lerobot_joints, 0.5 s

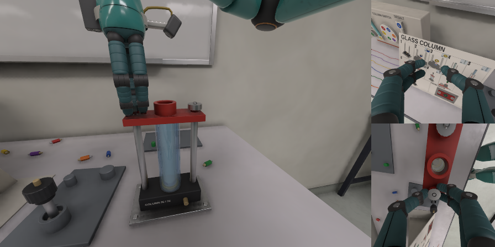R joints 89 60 -58 117 97 -99 -83, 399 -142 1012, 1 0 -100, -94 34 -1, 16, tips 0 -17 146, 12 15 146, -12 18 147. L joints 91 91 -74 119 53 -44 152, 588 285 1102, 83 -15 -53, -18 -98 0, 31, tips 0 25 145, 12 -24 147, -12 -23 146. Torso joints 469. Base. Head -42 21. Camera 177 -62 1058, 70 -62 -36, -67 -75 0
{"right_j1.pos": 89.5, "right_j2.pos": 59.5, "right_j3.pos": -58.0, "right_j4.pos": 117.2, "right_j5.pos": 96.6, "right_j6.pos": -98.8, "right_j7.pos": -82.7, "right_grip.pos": 13, "right_thumb_x.pos": 0.0, "right_thumb_y.pos": -16.7, "right_thumb_z.pos": 145.7, "right_index_x.pos": 11.5, "right_index_y.pos": 15.1, "right_index_z.pos": 146.2, "right_middle_x.pos": -11.5, "right_middle_y.pos": 17.9, "right_middle_z.pos": 147.1, "left_j1.pos": 90.7, "left_j2.pos": 91.3, "left_j3.pos": -73.7, "left_j4.pos": 119.4, "left_j5.pos": 53.0, "left_j6.pos": -44.3, "left_j7.pos": 151.7, "left_grip.pos": 25, "left_thumb_x.pos": 0.0, "left_thumb_y.pos": 24.7, "left_thumb_z.pos": 145.5, "left_index_x.pos": 11.5, "left_index_y.pos": -23.7, "left_index_z.pos": 146.9, "left_middle_x.pos": -11.5, "left_middle_y.pos": -23.5, "left_middle_z.pos": 146.1, "t1.pos": 468.8, "forward.pos": 0.0, "left.pos": 0.0, "turn_left.pos": 0.0, "pan.pos": -41.7, "tilt.pos": 20.9}

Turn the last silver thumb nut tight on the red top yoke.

{"right_j1.pos": 92.3, "right_j2.pos": 61.2, "right_j3.pos": -61.3, "right_j4.pos": 118.0, "right_j5.pos": 97.7, "right_j6.pos": -96.2, "right_j7.pos": -14.9, "right_grip.pos": 1, "right_thumb_x.pos": 0.0, "right_thumb_y.pos": 0.1, "right_thumb_z.pos": 138.8, "right_index_x.pos": 11.5, "right_index_y.pos": 4.8, "right_index_z.pos": 142.4, "right_middle_x.pos": -11.5, "right_middle_y.pos": 3.4, "right_middle_z.pos": 142.1, "left_j1.pos": 91.0, "left_j2.pos": 91.4, "left_j3.pos": -73.5, "left_j4.pos": 119.4, "left_j5.pos": 53.3, "left_j6.pos": -44.5, "left_j7.pos": 151.6, "left_grip.pos": 25, "left_thumb_x.pos": 0.0, "left_thumb_y.pos": 24.5, "left_thumb_z.pos": 145.5, "left_index_x.pos": 11.5, "left_index_y.pos": -24.2, "left_index_z.pos": 146.9, "left_middle_x.pos": -11.5, "left_middle_y.pos": -23.6, "left_middle_z.pos": 146.0, "t1.pos": 467.6, "forward.pos": 0.0, "left.pos": 0.0, "turn_left.pos": 0.0, "pan.pos": -41.6, "tilt.pos": 20.9}
